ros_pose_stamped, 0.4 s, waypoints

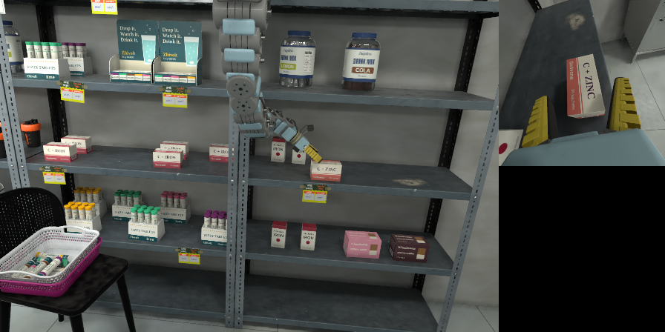R 655 -337 977, 4 -78 -62, -100 -5 0, 92. Base. Camera -990 -88 1473, 95 4 -32, 6 -100 4
pose: {position: {x: 0.6554, y: -0.3373, z: 0.9769}, orientation: {x: 0.654, y: -0.618, z: 0.316, w: 0.301}}
gripper: {position: 0.0920}
base: {forward: 0.0000, left: 0.0000, turn_left: 0.000}

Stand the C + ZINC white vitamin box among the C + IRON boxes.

pose: {position: {x: 0.6585, y: -0.3909, z: 0.9376}, orientation: {x: 0.636, y: -0.635, z: 0.310, w: 0.310}}
base: {forward: 0.0000, left: 0.0002, turn_left: 0.000}
